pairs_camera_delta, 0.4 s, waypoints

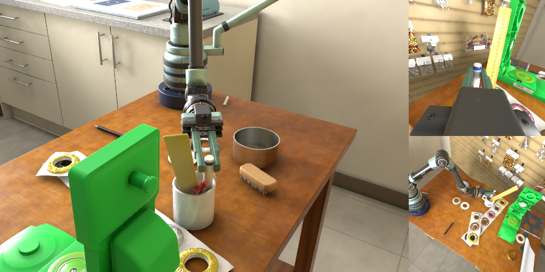R 8 52 701, 11 63 -77, -99 4 -11, 16. Camera 520, 2 -87 -48

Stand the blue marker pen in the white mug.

position x=+0 y=+12 z=+9 rotation rx=+0.1 ry=+0.1 rz=+0.0 grip=-16
